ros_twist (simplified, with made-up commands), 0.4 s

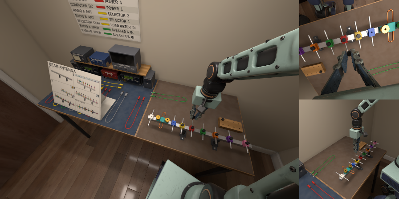R 358 141 167, 1 -1 -100, -27 96 -1, 13. Head 33 52. Camera -17 177 674, 52 34 -78, 55 -84 0

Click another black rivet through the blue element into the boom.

twist: {linear: {x: -0.121, y: 0.155, z: -0.001}, angular: {x: 0.00, y: 0.00, z: 0.00}}
gripper: {position: 0.000}
head: {pan: 0.00, tilt: 0.00}
